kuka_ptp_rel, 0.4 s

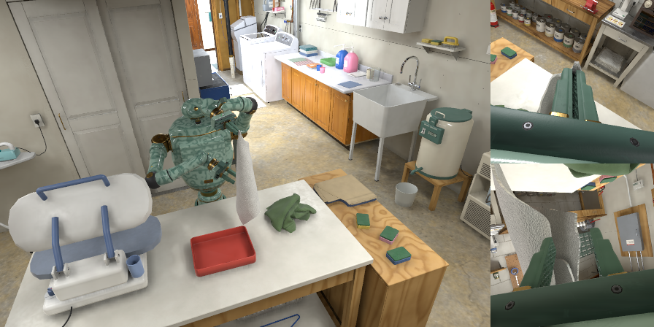R joints 85 16 -72 113 -164 73 31, 511 116 258, 61 67 -43, -74 67 0, 42. L joints 147 12 -103 74 104 -116 118, 603 135 567, 83 44 -34, 48 -88 1, 3. Torso joints 308. Base. Camera 1869 -99 1162, -84 17 -51, 25 97 -8

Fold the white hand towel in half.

R: PTP_REL {A1 0.15, A2 -6.86, A3 -2.24, A4 -11.13, A5 0.26, A6 -5.65, A7 0.44}
L: PTP_REL {A1 0.06, A2 0.00, A3 0.00, A4 0.05, A5 0.08, A6 -0.06, A7 0.06}
L: GRIP(0.0)
